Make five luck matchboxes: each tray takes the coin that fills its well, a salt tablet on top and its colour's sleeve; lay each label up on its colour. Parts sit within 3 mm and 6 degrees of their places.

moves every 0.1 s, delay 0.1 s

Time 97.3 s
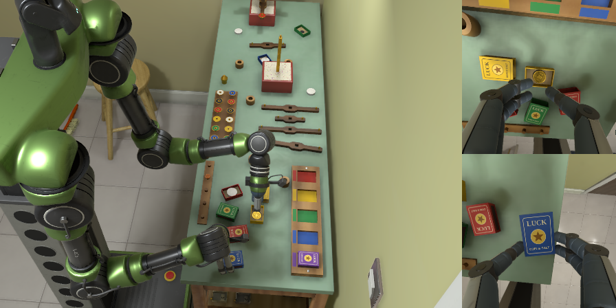C551 R501856438517599502511500401043t500470645i512530646m488530646e410821406 L525856488500600500492500400019t500519645i512482647m488482647e443819515

L499500500499506494500t500504500i500496500m500496500
L498500500498513488500t500513500i500488500m500488500
L497501500498523480500t500520500i500480500m500480500
L496501500498530474500t500520500i500480500m500480500
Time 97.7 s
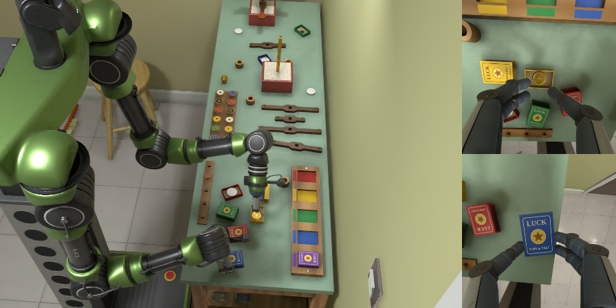C551 R501856438517599502511500401043t500470645i512530646m488530646e410821406 L526856488509600498481500402039t500529646i512473647m488473647e440820516

L496502500501537471500
L496502501504540471500
L497502500508542472500
L497501500512543474500
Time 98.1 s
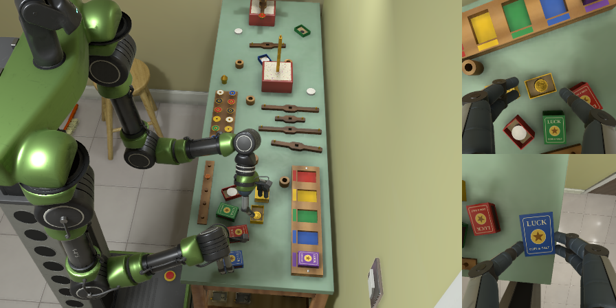C551 R500856438517599502511500401043t500470645i512530646m488530646e410821406 L525857489537592491446513417065t500542646i512459647m488460647e430821517

L497500499515543476500
L497498500519543478500
L498497500522543480500
L498497500524542481500
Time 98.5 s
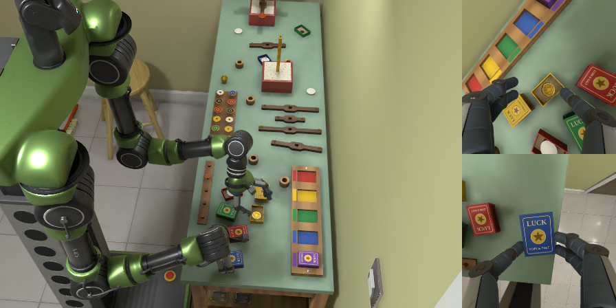C551 R501856438517599502511500401043t500470645i512530646m488530646e410821406 L525856488554583485422542454066t500542646i512459647m488459647e426821517

L499497499526542483500
L498498499528541485500
L498498499530541487500
L498499500531540488500
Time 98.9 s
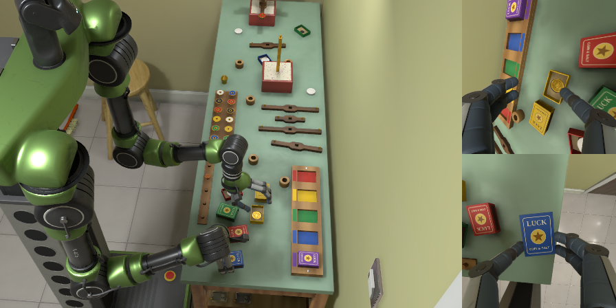C551 R501856438517599502511500401043t500470645i512530646m488530646e410821406 L525856488561577483422562506066t500542646i512459647m488459647e424821517

L499499500532540489500
L499499500532540491500
L499499500533540492500
L499500500533540493500
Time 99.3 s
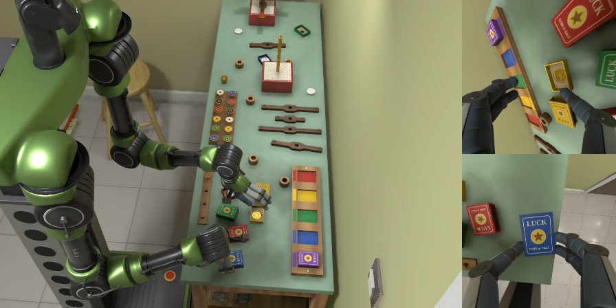C551 R500856438517599502511500401043t500470645i512530646m488530646e410821406 L525855488562577482443559557066t500542646i512459647m488459647e422821518

L499500500533540494500
L500500500532541496500
L500501500532541497500
L500501500532541498500
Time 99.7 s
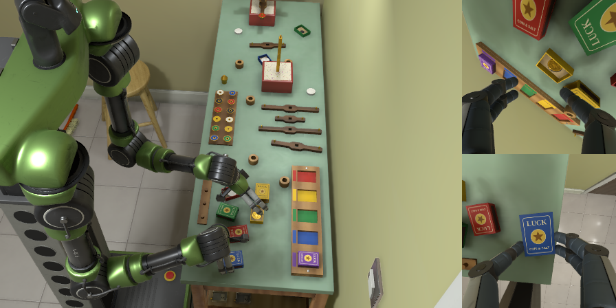C551 R500856438517599502511500401043t500470645i512530646m488530646e410821406 L525856488558580483479535591066t500542646i512459647m488459647e420821519

L499502500531542500500
L499502499530542501500
L500503500529543503500
L500503500528543504500
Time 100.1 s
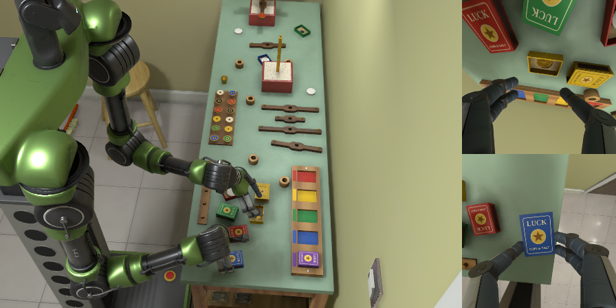C551 R500856438517599502511500401043t500470645i512530646m488530646e410821406 L525857488550585485523503597066t500542646i512459647m488459647e418821520

L500503500527544506500
L500503500526545508500
L501504500524545510500
L501505500522546511500
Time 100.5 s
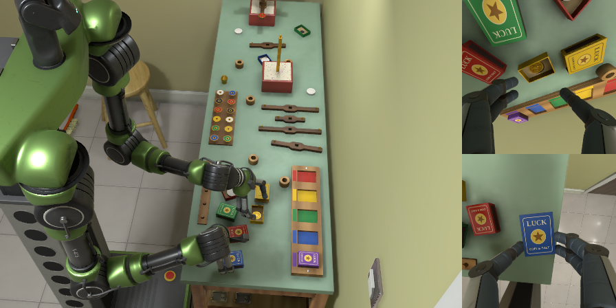C551 R500856438517599502511500401043t500470645i512530646m488530646e410821406 L525858488536593489566483573066t500542646i512459647m488459647e418821521

L502505500519546513500
L502506500517546515500
L502506501514545516500
L502506501512543517500
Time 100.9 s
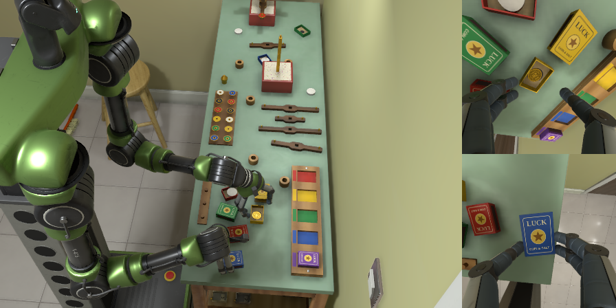C551 R501856438517599502511500401043t500470645i512530646m488530646e410821406 L525861488517598495595486529066t500542646i512459647m488459647e421821519

L502505500509536515500
L501503500506528512500
L500502500503518507500
hold
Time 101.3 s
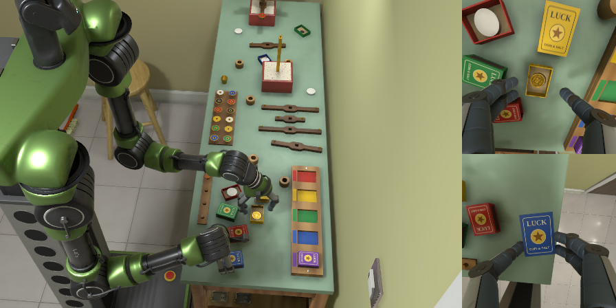C551 R501856438517599502511500401043t500470645i512530646m488530646e410821406 L526862488501600500600499495066t500542646i512459647m488459647e427821516

hold
hold
hold
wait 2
L499511501t500496500i500504500m500504500
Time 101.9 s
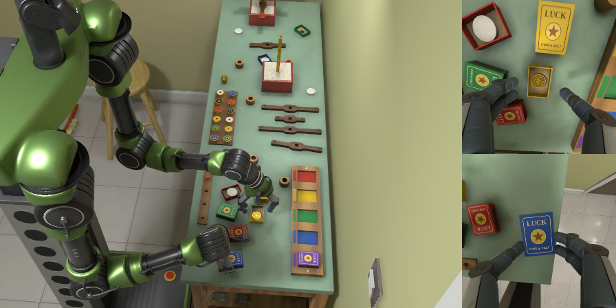C551 R501856438517599502511500401043t500470645i512530646m488530646e410821406 L526862488500600500600500492066t500542646i512459647m488459647e427821516

L499521501t500495500i500505500m500505500
L499525501t500495500
L499520500t500495500i500505500m500505500
L499512500t500495500i500505500m500505500
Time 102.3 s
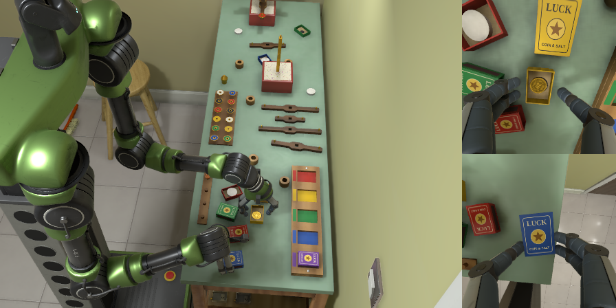C551 R500856438517599502511500401043t500470645i512530646m488530646e410821406 L526869488500600500600500492056t500537646i512464647m488464647e426821516

L499505500500500500500t500495500i500505500m500505500
Lt500495500i500505500m500505500
Lt500495500i500505500m500506500
Lt500495500i500505500m500506500
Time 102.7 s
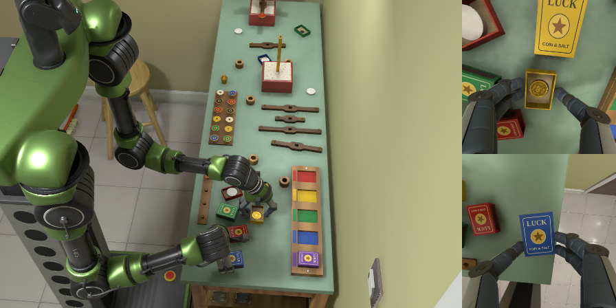C551 R501856438517599502511500401043t500470645i512530646m488530646e410821406 L526870488500600500600500492043t500531646i512470647m488471647e426821517

Lt500495500i500505500m500506500
Lt500499500i500505500m500501500
Lt500497499i500502499m500503499
Lt500493498i500504499m500505498
Rt500508499m500491498 L500495500t500489497i500506498m500508498
L499490500t500489497i500507498m500508498
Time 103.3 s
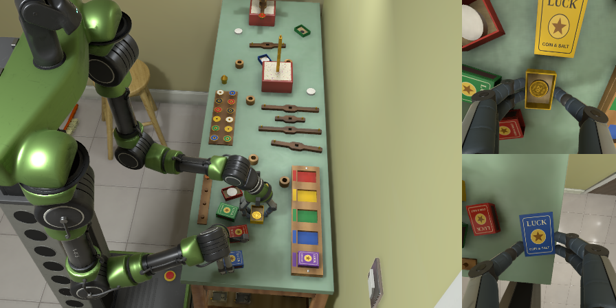C551 R501856438517599502511500401043t500470645i512530646m488530646e410821406 L526870488500600500600500492039t500529645i512472647m488473647e426821517

L499483500i500508498
L499479499m500509498
L497477496
L495479491
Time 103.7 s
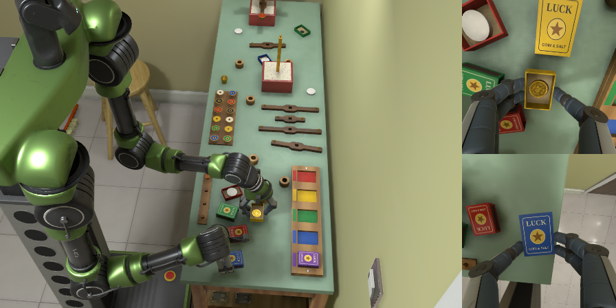C551 R501856438517599502511500401043t500469646i512529646m488530646e410821406 L526864488500600500600500492038t500528645i512472646m488473647e427821516

L491480484
L489481479500500502500
L491486482497500510500
L496492490494500520500
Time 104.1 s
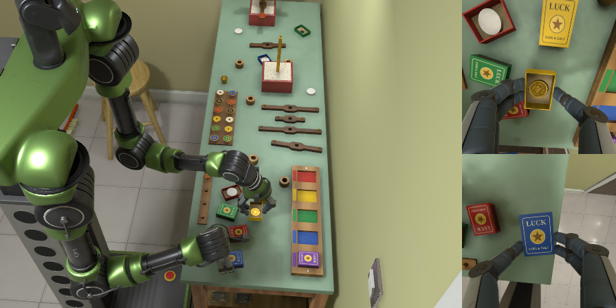C551 R500856438517599502511500401043t500469646i512529646m488530646e410821406 L523859483499600500600501492038t500528645i512472646m488473647e428821516

L500497496492500527500
L502499500491500531500
L502499501491500530500
L502498502491500528500
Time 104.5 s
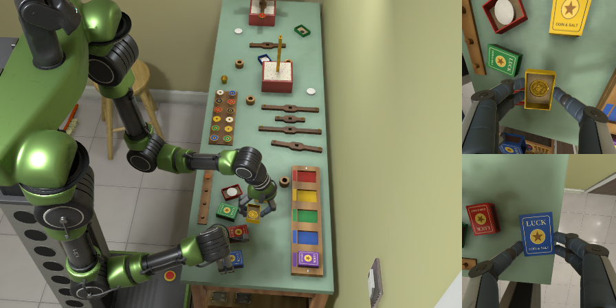C551 R501856438517599502511500401043t500469646i512529646m488530646e410821406 L522858481472596492596527491038t500528645i512472646m488473647e443819512

L501498501492500524500
L501499501494500520500
L501499501496500513500
L500499501498500506500
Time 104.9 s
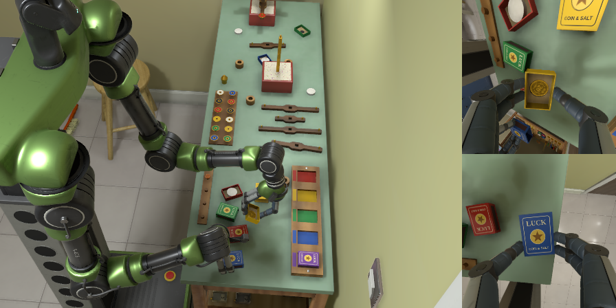C551 R501856438517599502511500401043t500469646i512529646m488530646e410821406 L523858482448584485586550488038t500528645i512472646m488473647e454816511

L498499500502500493500
L497499499506500481500
L496498499509500471500
L495498499510500466500
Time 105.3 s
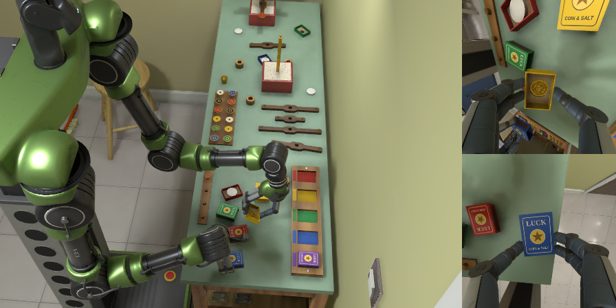C551 R501856438517599502511500401043t500469646i512529646m488530646e410821406 L523858482455588487589544489038t500528645i512472646m488473647e447818511

L495498499511500463500
L495498499511500464500
L496498499508501473500
hold
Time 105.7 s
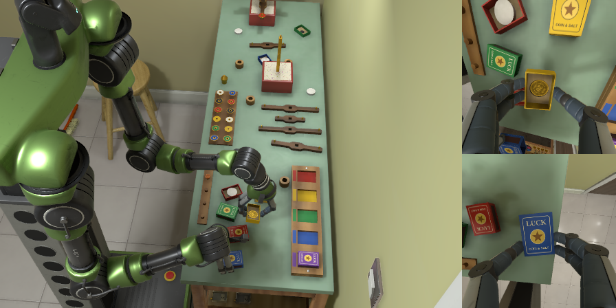C551 R500856438517599502511500401043t500469646i512529646m488530646e410821406 L522858481491600498599509492038t500528645i512472646m488473647e430821515

L499498500
hold
hold
hold
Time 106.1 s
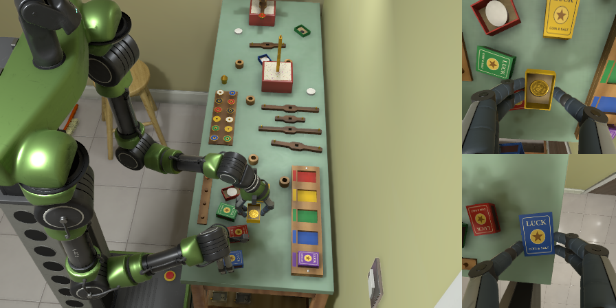C551 R501856438517599502511500401043t500469646i512529646m488530646e410821406 L522858481500600500600500491038t500528645i512472646m488473647e427821516

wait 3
L499500501
hold
hold
L501501504
L503502508
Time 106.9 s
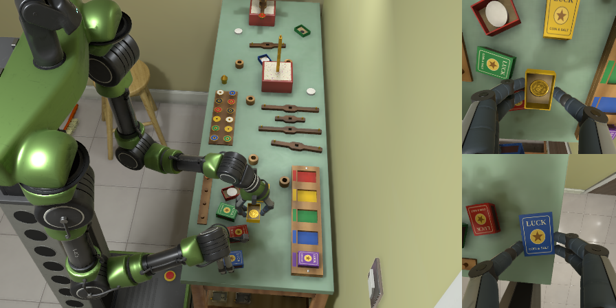C551 R501856438517599502511500401043t500469646i512529646m488530646e410821406 L522858482500600500600500491038t500528645i512472646m488473647e427821516

L506506514500499500500
L508509517
L508511516
L506510513
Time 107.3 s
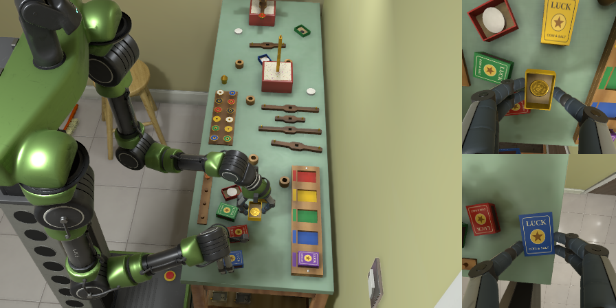C551 R501856438517599502511500401043t500469646i512529646m488530646e410821406 L524860486500600500600500492038t500528645i512472646m488473647e427821516

L503507508
hold
hold
hold
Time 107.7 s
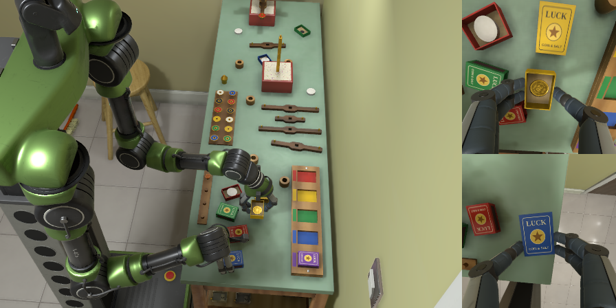C551 R501856438517599502511500401043t500469646i512529646m488530646e410821406 L526862488500600500600500492038t500528645i512472646m488473647e427821516

hold
L499509500
L499518500
L499523500
L499519500
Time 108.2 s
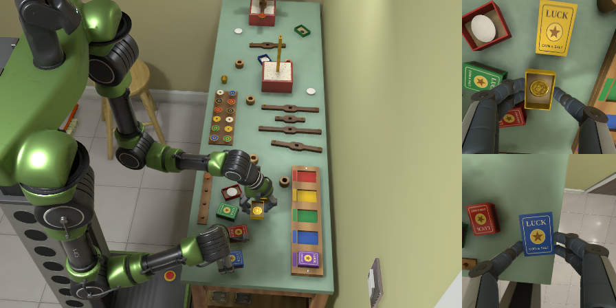C551 R500856438517599502511500401043t500469646i512529646m488530646e410821406 L526866488500600500600500492038t500528645i512472646m488473647e427821516

L499512500
hold
hold
Rt500510498i500493499m500493499
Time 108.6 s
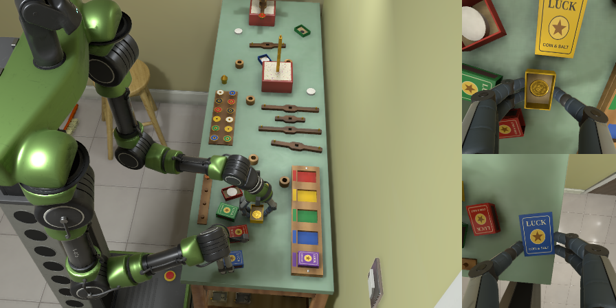C551 R501856438517599502511500401043t500469646i512529646m488530646e410821406 L526870488500600500600500492038t500528645i512472646m488473647e426821517

hold
hold
L500500500t500496499i500504499m500504499
L500501500t500501500i500501500m500501500
Lt500502500i500498500m500498500
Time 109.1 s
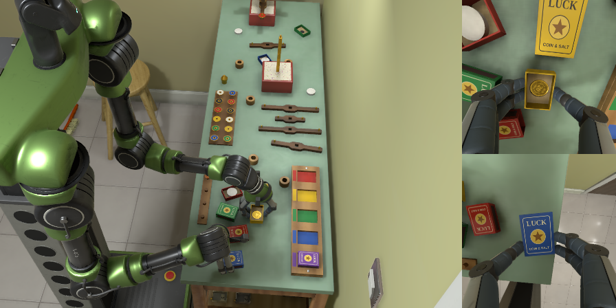C551 R501856438517599502511500401043t500469645i512530646m488530646e410821406 L526870488500600500600500492039t500529645i512472646m488473647e426821516

L499495500t500502500i500497500m500497500
L499472500t500503500i500496500m500496500
L499449500t500503500i500496500m500496500
L499451500t500503500m500496500
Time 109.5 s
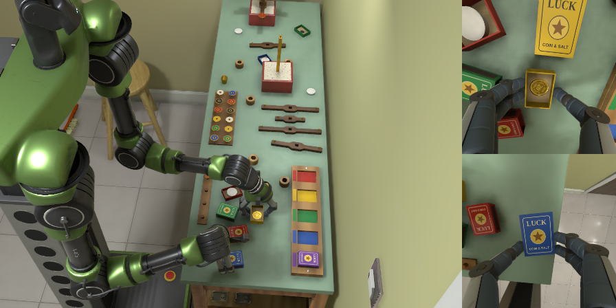C551 R501856438517599502511500401043t500470645i512530646m488530646e410821406 L526866488500600500600500492045t500532645i512469647m488469647e427821516

L499467500
hold
Lt500501500i500499500
hold
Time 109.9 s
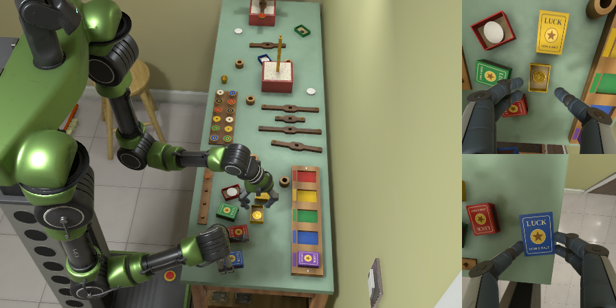C551 R500856438517599502511500401043t500470645i512530646m488530646e410821406 L526856488500600500600500492050t500534645i512467647m488466647e428821516

hold
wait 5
B500503500
B500511500
B500523500
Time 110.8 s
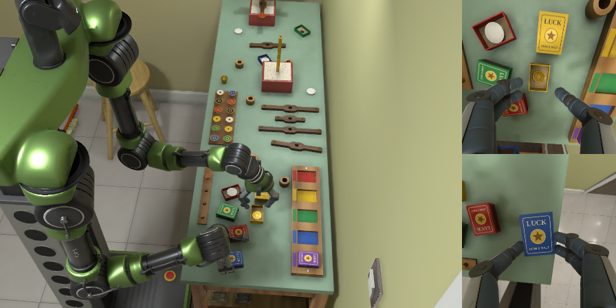C551 R501856438517599502511500401043t500470645i512530646m488530646e410821408 L526856489500600500600500492051t500534645i512467647m488466647e429821517

L500500503 B500535500
B500546500
B500555500
B500561499
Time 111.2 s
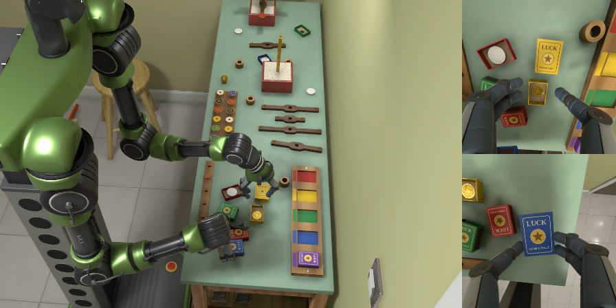C551 R502856457517599502511500401043t500470645i512530646m488530646e411821426 L527856508500600500600500492051t500534645i512467647m488466647e430821535

B499565499
B499567499
B500567500
B500564500
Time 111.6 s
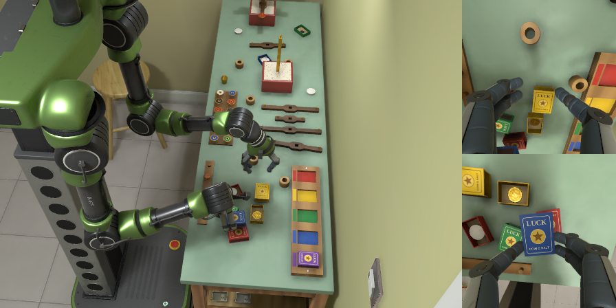C551 R503856481517599502511500401043t500470645i512530646m488530646e413821454 L529856532500600500600500492051t500534645i512467647m488466647e432821563

B500559500
B500552500
B500543500
B500532500
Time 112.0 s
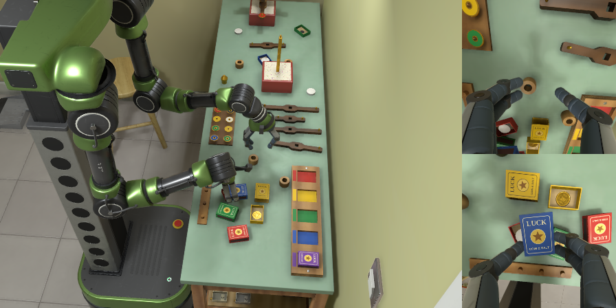C551 R505856506517599502511500401043t500470645i512530646m488530646e414821476 L530856556500600500600500492051t500534645i512467647m488466647e433821585

B500520500
hold
hold
hold
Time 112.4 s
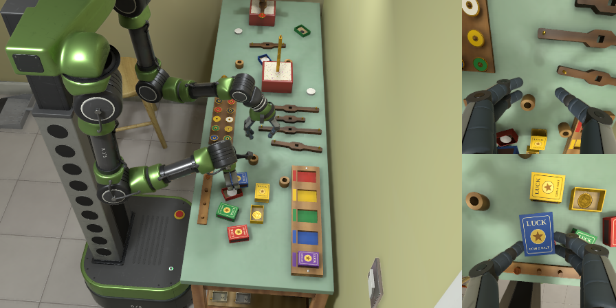C551 R505856513517599502511500401043t500470645i512530646m488530646e415821481 L531856563500600500600500492051t500534645i512467647m488466647e434821590

hold
hold
hold
hold
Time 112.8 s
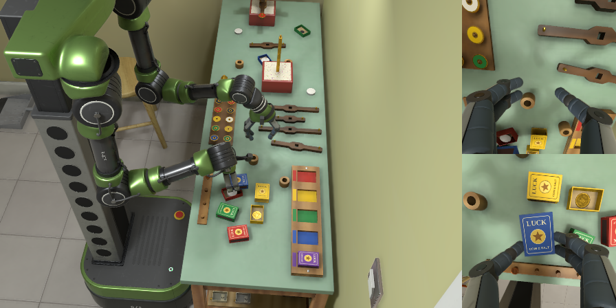C551 R505856512517599502511500401043t500470645i512530646m488530646e415821481 L531856563500600500600500492051t500534645i512467647m488466647e434821590

hold
hold
L499498500499493498500t500505500i500495500m500496500
L499497502498484495500t500508500i500492500m500492500
